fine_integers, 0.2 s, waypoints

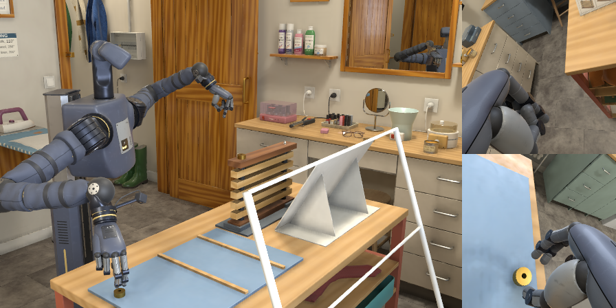R 321 -640 60, 0 0 -100, 52 -86 -1, 39, tips 14 20 124, 24 74 125, 6 74 125, -10 40 66, -21 39 60. L 422 430 274, 3 0 -100, -100 3 -3, 0, tips 21 -44 80, 17 -47 124, 6 -44 74, -10 -40 66, -22 -39 60. Base. Camera 760 -1720 687, -14 96 -26, 99 14 0
32081,-64041,6029,-30216,-8405,15,3866,1440,2035,12437,2358,7372,12508,629,7431,12512,-973,4037,6629,-2085,3868,5985,42235,42961,27415,-21780,22349,-372,0,2088,-4425,8041,1727,-4728,12436,608,-4376,7425,-1028,-4034,6627,-2222,-3911,5965,0,0,0

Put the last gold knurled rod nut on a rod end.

32091,-64050,4419,-30270,-8398,-9,3911,1449,2020,12438,2356,7376,12506,628,7426,12515,-980,3972,6562,-2059,3865,5982,42249,43013,27379,-21784,22349,-369,0,2088,-4377,8033,1651,-4855,12477,626,-4307,7489,-1031,-4035,6619,-2217,-3912,5956,1,0,0
